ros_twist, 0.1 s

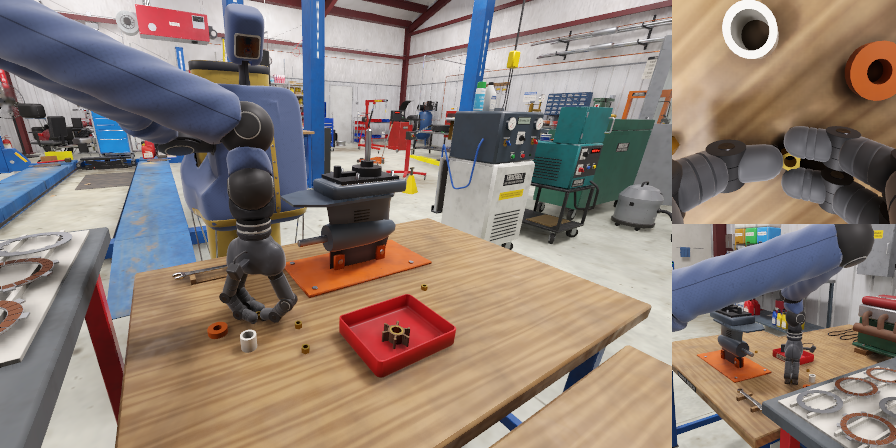R 692 -176 2, -1 0 -100, -72 -69 1, 0, tips 0 -12 158, 15 9 160, -15 10 160. Camera 1212 -310 384, -81 48 -33, 50 87 2

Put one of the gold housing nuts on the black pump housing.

twist: {linear: {x: 0.000, y: 0.000, z: 0.000}, angular: {x: 0.00, y: 0.00, z: 0.00}}
gripper: {position: 0.000}
thumb: {thumb_x: 0.000, thumb_y: 0.000, thumb_z: 0.000}
index: {index_x: 0.000, index_y: 0.000, index_z: 0.000}
middle: {middle_x: 0.000, middle_y: 0.000, middle_z: 0.000}
